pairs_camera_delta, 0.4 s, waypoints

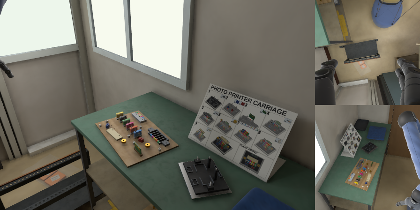R -806 -132 1129, 1 88 47, -89 22 -39, 152, tips 0 -92 177, 15 90 178, -15 90 178. Base. Camera 736, -1 -88 -47

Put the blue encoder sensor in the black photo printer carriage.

position x=+64 y=+13 z=+14 rotation rx=-0.2 ry=-3.0 rz=-1.4 grip=-23 thumb thumb_x=+0 thumb_y=+16 thumb_z=-1 index index_x=+0 index_y=-16 index_z=-1 middle middle_x=+0 middle_y=-16 middle_z=-1 | base forward=+0 left=+0 turn_left=-0.1
